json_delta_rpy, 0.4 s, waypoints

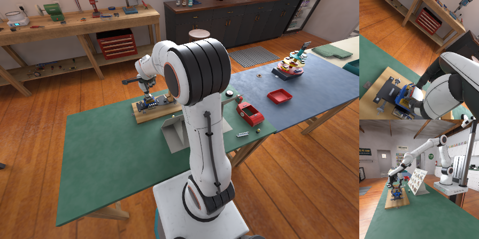R 702 57 140, -1 -2 -100, 100 -1 -1, 18, tips 21 38 176, 22 91 178, 9 64 89, -15 60 80, -31 60 72. Base. Camera 11 127 733, 56 -24 -79, -39 -92 0

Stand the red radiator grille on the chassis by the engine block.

{"arm": {"position": {"x": -0.4, "y": -0.9, "z": 5.4}, "rotation": {"roll": 0.0, "pitch": 0.0, "yaw": 0.2}, "grip": 0.19, "thumb": {"thumb_x": 0.0, "thumb_y": -5.2, "thumb_z": 0.0}, "index": {"index_x": -0.7, "index_y": 8.4, "index_z": -1.0}, "middle": {"middle_x": -0.5, "middle_y": -3.4, "middle_z": 12.7}, "ring": {"ring_x": 0.0, "ring_y": -2.3, "ring_z": 8.4}, "little": {"little_x": 1.2, "little_y": -4.1, "little_z": 10.0}}, "base": {"forward": 0.0, "left": 0.1, "turn_left": 0.0}}
